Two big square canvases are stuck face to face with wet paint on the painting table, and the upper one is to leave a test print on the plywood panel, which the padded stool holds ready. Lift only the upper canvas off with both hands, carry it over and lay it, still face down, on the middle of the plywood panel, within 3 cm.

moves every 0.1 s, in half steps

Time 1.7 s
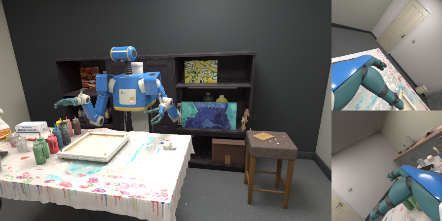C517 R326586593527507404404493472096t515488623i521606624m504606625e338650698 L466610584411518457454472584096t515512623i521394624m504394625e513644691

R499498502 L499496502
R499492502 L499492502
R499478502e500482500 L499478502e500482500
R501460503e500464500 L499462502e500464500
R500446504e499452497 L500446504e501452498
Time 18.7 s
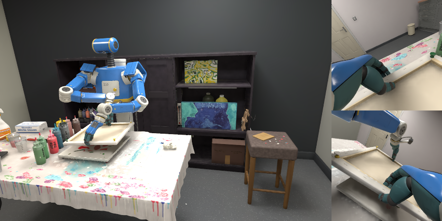C517 R391634627517596476480480404022t515528624i520565625m504566624e308576642 L378634547467594509518497598022t516470624i520434625m504433624e448599632

B504513547
B504515553
B505517559
B505519564
B506520569
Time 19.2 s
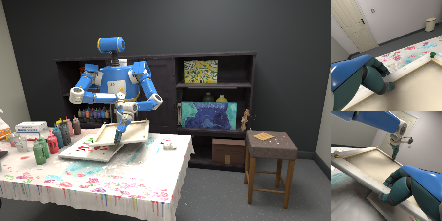C517 R420634627522596480500480402022t515528624i520565625m504566624e335576625 L425634546466594502497497600022t516470624i520434625m504433624e473599643

B506522574
B506523578
B506524582
B506525584
B506525585
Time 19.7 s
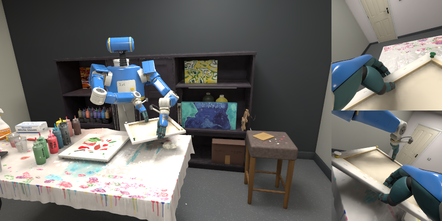C517 R456635636526596487525480405022t515528624i520565625m504566624e378576612 L482634559466594493471497596022t516470624i520434625m504433624e506599668

B506526588
B507526588
B507526586
B506525586
B506525585
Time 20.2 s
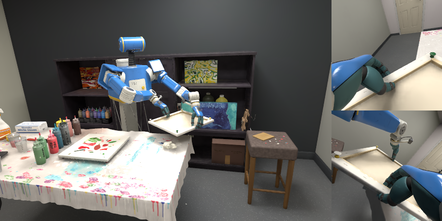C517 R498635662529596496556480420022t515528624i520565625m504566624e428576611 L549634599470594482440496580022t516470624i520434625m504433624e532599705

B506524582
B506523580
B506522576
B506521573
B505520568
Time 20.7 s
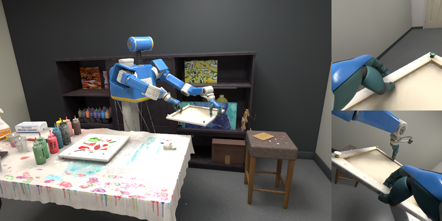C517 R524635693529596504576480439022t515528624i520565625m504566624e472576625 L590634645477594474420497560022t516470624i520434625m504433624e544599744

B505518562
B505517557
Lt501475491i500516495 B504515551
B503513544
B503511537
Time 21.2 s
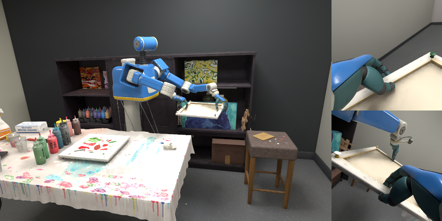C517 R536635717528596510586480454022t515528624i520565625m504566624e499576641 L610634683482594470410497544022t516470624i520434625m504433624e546599773

B503509530
B502506523
B501504515
B501502508
B503501503
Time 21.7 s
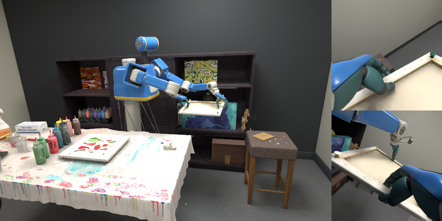C517 R539634725527596511589480460022t515528624i520565625m504566624e508576648 L614634696484594469408497538022t516470624i520434625m504433624e545599783

B509500501
B517500502
B525500503
B533500504
B541499506
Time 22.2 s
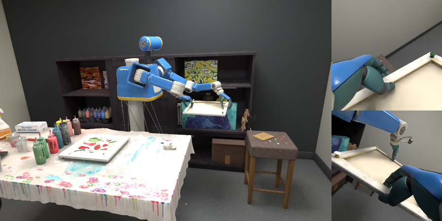C517 R550634722527596512590479460022t515528624i520565625m504566624e518576646 L626634693484594469407497537022t516470624i520434625m504433624e554599780

B548499507
B554500508
B559500508
B563500509
B567500509
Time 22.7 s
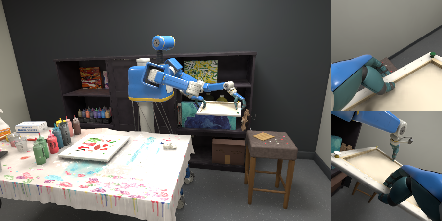C517 R578634714527596513591480463022t515528624i520565625m504566624e547576637 L655634688485594469406497534022t516470624i520434625m504433624e580599773

Rt502524492i500482494m500491497 B571500510
B573500510
B574500511
B574500511
B573500510
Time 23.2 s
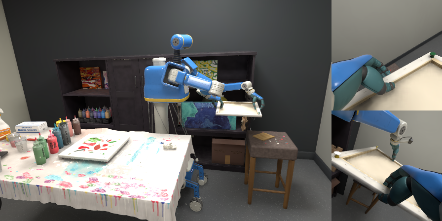C517 R615635705526596514592480467022t515528624i521565626m504566624e587576628 L693634682486594468405497531022t516470624i520434625m504433624e614599765

B571500510
B568500510
B565500509
B562500509
B556500508
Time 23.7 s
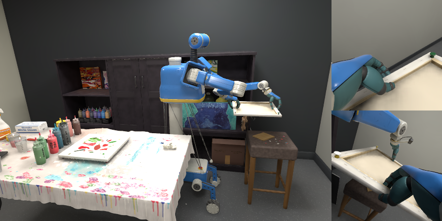C517 R645635700526596515593480469022t515528624i521565626m504566624e623576620 L724634679487594468404497528022t516470624i520434625m504433624e646599758

B550500507
B543500506
B536500505
B528500504
B520500503
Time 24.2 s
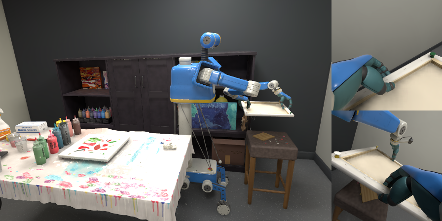C517 R667635696525596515594480472022t515528624i521565626m504566624e646576617 L746634677488594468403496526022t516470624i520434625m504433624e665599755

B512499502
hold
hold
hold
hold
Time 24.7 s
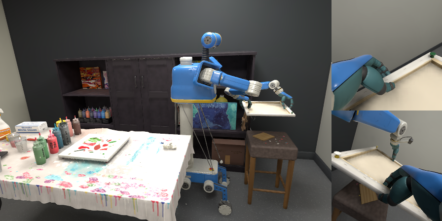C517 R668634696525596515594480472022t515528624i521565626m504566624e649576616 L748633677488594467403497526022t516470624i520434625m504433624e668599754

hold
hold
hold
hold
R496496498 L496496500
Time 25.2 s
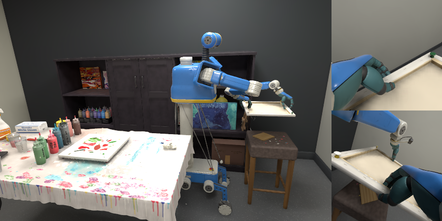C517 R669634696525596515594480472022t515528624i521565626m504566624e649576616 L748634677488594467403497526022t516470624i520434625m504433624e668599754

R498504499e499506497 L496502498e502506496
R498518499e501520498 L498518499e502520496
R496536500e500538500 L498534499e502536496
R496548500e498550499 L500548500e502546496
R496552500e498554499 L500550500e500548496
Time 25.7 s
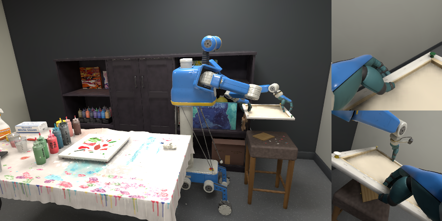C517 R669643696525596515594480472022t515528624i521565626m504566624e649583616 L748642677488594467403497525022t516470624i520434625m504433624e668605754

R496548500e498550499 L498546499e501546494
R496536500e501540498 L496534498e502540496
R494520499e501528498 L496516498e505528498
hold
hold
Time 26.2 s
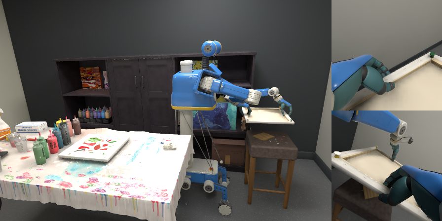C517 R669650696525596515594480472022t515528624i521565626m504566624e649592616 L748649677488594467403497526022t516470624i520434625m504433624e668614754

hold
hold
hold
R499514502 L502514501
R500534504 L503532503
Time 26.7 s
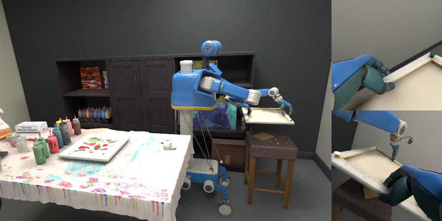C517 R669651696525596515594480472022t515528624i521565626m504566624e649592616 L748651677488594467403497525022t516470624i520434625m504433624e668614754

R501556507t503524492m500490496 L503554508
R502568510e493534516 L505566509
R504572511e492534518 L506572511
R504572511e490536522 L507570510
R504570511e489536519 L506568511
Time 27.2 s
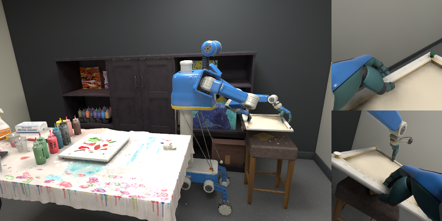C517 R671669698525596515594480472022t515528624i521565626m504566624e647600620 L750668679488594467403497526022t516470624i520434625m504433624e665618752

R502568510e488536519 L505566509
R503564508e488534519 L505560509
R501560507e488532519 L504554506
R501554507 L504550506
R501550507 L504548506
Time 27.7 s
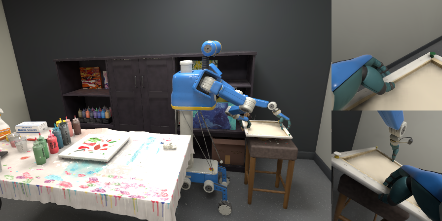C517 R672684701525596515594480472022t515528624i521565626m504566624e644608624 L751684682488594467403497526022t516470624i520434625m504433624e664621747

R500546504 L502542505
R498542504 L500538504
R497538503e492518514 L499534502
R496534500 L500532500
R496530500 L499526497
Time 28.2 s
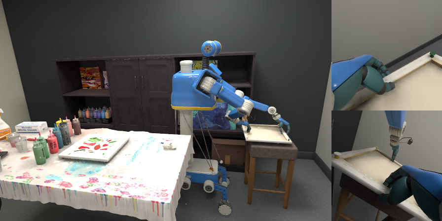C517 R673694701525596515594480472022t515528624i521565626m504566624e641614628 L752695682488594467403497526022t516470624i520434625m504433624e664620740

R496526498 L498520499
R496520498 L498516499
R496516500 L497512501
R496510500 L496506498
Lt502475490
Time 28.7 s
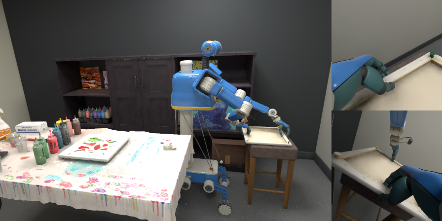C517 R673699701525596515594480472022t515528624i521565626m504566624e639617629 L752699682488594467403497526022t516470624i520434625m504433624e665617733

hold
hold
R496500500 L497494501
R496502500 L497498501
hold
hold
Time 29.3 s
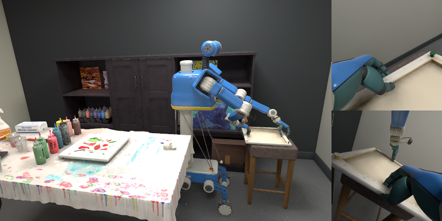C517 R673700701525596515594480472022t515527624i521565626m504566624e639617629 L752700682488594467403497525022t516470624i520434625m504433624e666615730

R496498498
L496492500
hold
hold
R496500500 L494496499e502492490
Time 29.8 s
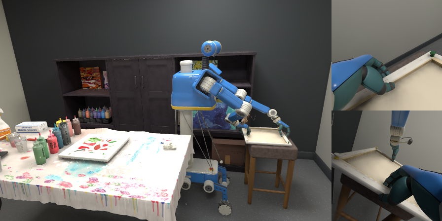C517 R673700701525596515594480472022t515528624i521565626m504566624e639617629 L752700682488594467403497525022t516470624i520434625m504433624e666615730

R496502500 L492500499e503488484
R496502500
R496502498
hold
hold
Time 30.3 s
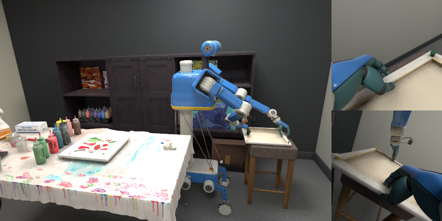C517 R673700701525596515594479472022t515527624i521565626m504566624e638618629 L752700682489594467403497525022t516470624i520434625m504433624e666613728

L493500501
hold
hold
hold
Rt501512497i500491497m500495498 Lt501487496i500508498m500502499
Rt500499500i500499500m500499500 Lt500501500i500501500m500501500
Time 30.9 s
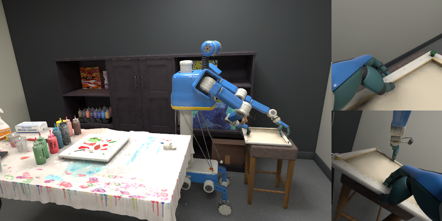C517 R673701701525596515594479472023t515527624i521565626m504566624e638618629 L752700682489594467403497526023t516471624i521433625m504433624e666614728

Rt500498500i500502500m500502500 Lt500502500i500498500m500498500
Rt500496500i500504500m500504500 Lt500504500i500496500m500496500
Rt500491500i500512500m500511501 Lt499511500i500489500m500489501
Rt500488500i500515499m500514501 Lt499515500i500487500m500488501
Rt500491500i500510500m500516501 Lt499515500i500492500m500493501
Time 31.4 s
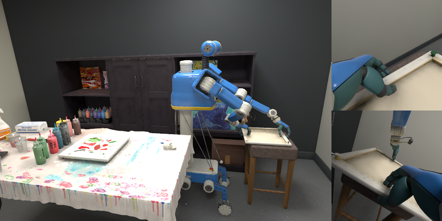C517 R672701701525596515594480472038t515520624i521573626m504574624e638618629 L752700682489594467403497526038t516478624i521426625m504425625e666614728

Rt500496500i500503500m500507501 Lt499512500
Rm500499500 Lt498507500
Rm500495500
R498486499 L501486503t498500500
R498468499e513482495 L501468503t499498500
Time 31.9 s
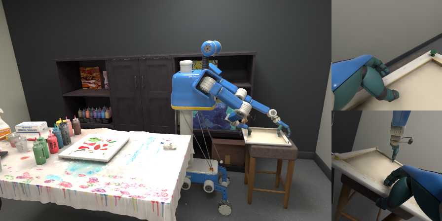C517 R672700701525596515594480472051t515514624i521579626m504580625e638618629 L752700682488594467403497526057t515493624i521420625m504421625e666614728

R498444499e518468488 L497442503t500495500e491536594
R499422497e524458480 L485422504t501494500e493528606
R495406487e523452467 L476402505
R491398470e523446453 L460394507
R488400458e518442444 L448396508
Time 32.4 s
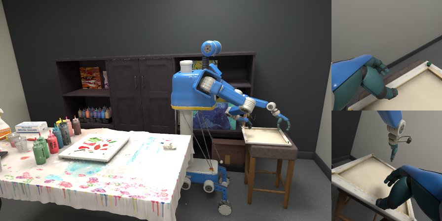C517 R672682699525596515594480472050t515514624i521579626m504579625e644607623 L749682684489594468403497525051t515487624i521420625m504421625e664620753

R487408455e512446448 L444406508
R489424460e507454455 L450420509
R490438467e503462462 L458434506
R493454475e501472472 L470452504
R495476487 L484472502
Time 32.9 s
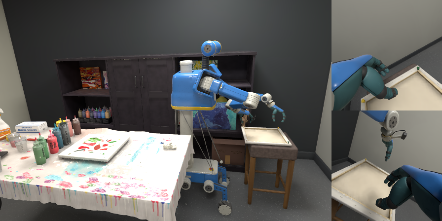C517 R670664690525595515594480472050t515514624i521579626m504579625e646596612 L738664686489594468403497525051t515486624i521420625m504421625e660620767

hold
hold
hold
hold
hold
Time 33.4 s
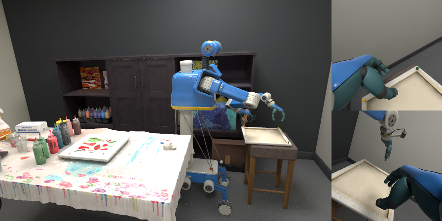C517 R670663689525596515594480472050t515514624i521579626m504579625e646596611 L737663686488594467403497526051t515486624i521420625m504421625e660620768

hold
hold
hold
hold
hold
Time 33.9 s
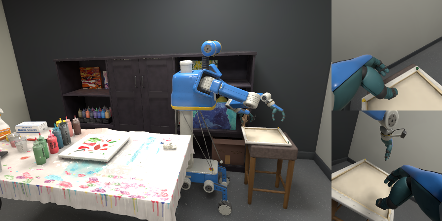C517 R670663689525596515594480472050t515514624i521579626m504579625e646596611 L737663686488594467403497526051t515486624i521420625m504421625e660620768

done
